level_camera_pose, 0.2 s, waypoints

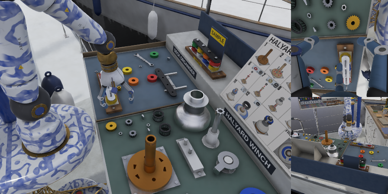R -110 605 680, 9 100 1, -95 8 31, 96, tips 0 -61 147, 47 27 146, -47 27 146. Base. Camera 1577, 1 66 75, 100 -1 0
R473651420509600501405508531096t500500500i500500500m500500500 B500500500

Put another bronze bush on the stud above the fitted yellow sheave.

R476652407508600499413507549078t500508500i490494500m510494500
